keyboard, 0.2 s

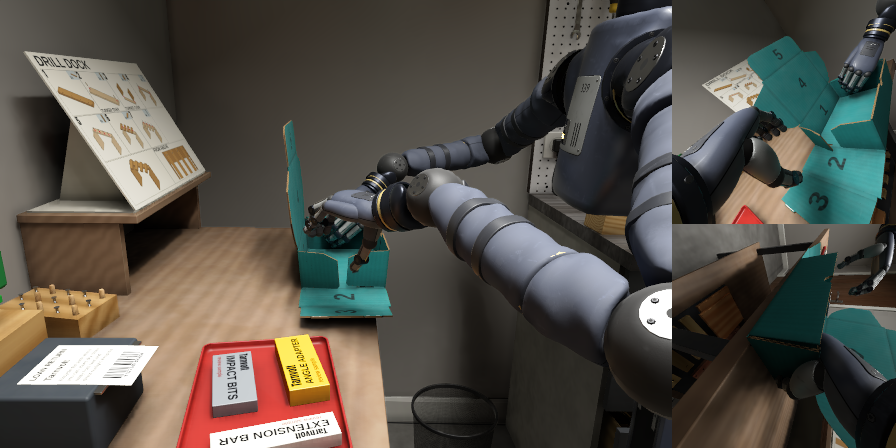R -4 335 1067, -72 69 10, -8 6 -100, 5, tips 12 37 123, 21 57 124, 4 58 124, -13 58 122, -28 59 109. L 5 242 740, -35 85 39, 58 52 -62, 68, tips 15 -4 125, 21 -87 125, 4 -87 125, -13 -86 122, -27 -86 110. Base. Camera 339, 0 27 96, 100 0 0

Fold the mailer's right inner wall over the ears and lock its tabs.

R> x5 L> a3 f1 w6 k1 q1 l1 x10 thumb 0 -3 0 index 0 3 0 middle 0 3 0 ring 0 3 0 little 0 1 0
